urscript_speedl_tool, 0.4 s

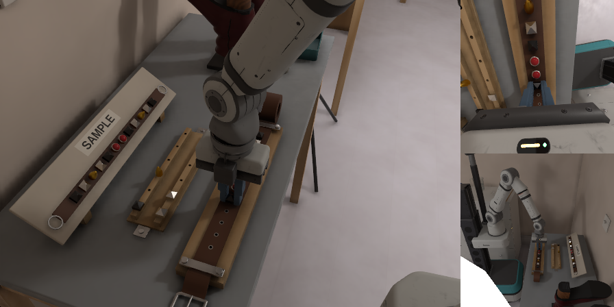R 6 551 462, -1 100 0, 94 1 -33, 15. Camera 586, 1 70 72, 100 -1 0

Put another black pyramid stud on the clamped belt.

speedl(in_tool([0.000, 0.000, 0.000, 0.00, 0.00, 0.00]), a=5)
rq_move(193)
